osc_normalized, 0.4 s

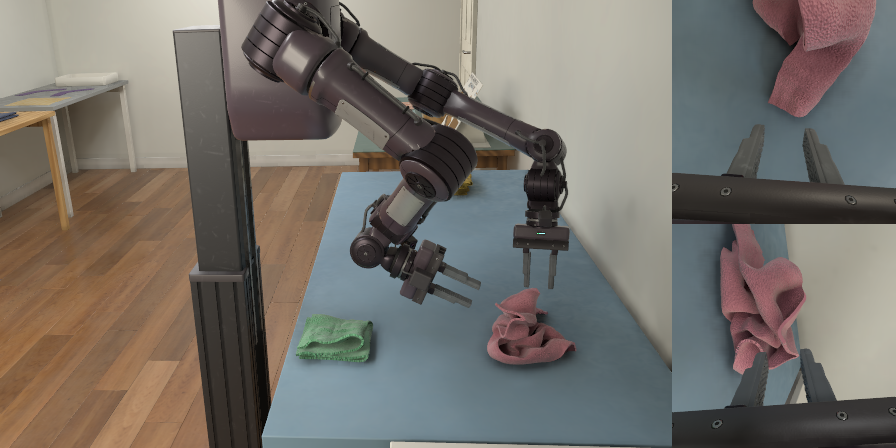R 383 -95 890, 91 -16 -38, 37 -7 92, 31. L 544 64 841, -3 -24 -97, -97 22 -2, 38. Base. Camera 257 -1270 1446, -10 94 -33, 100 9 -4

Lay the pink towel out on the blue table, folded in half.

[0.099, -0.016, -0.036, 0.000, 0.000, 0.000, 0.48, 0.018, -0.121, -0.059, 0.242, 0.029, -0.116, 0.37, 0.000, 0.000, 0.000]
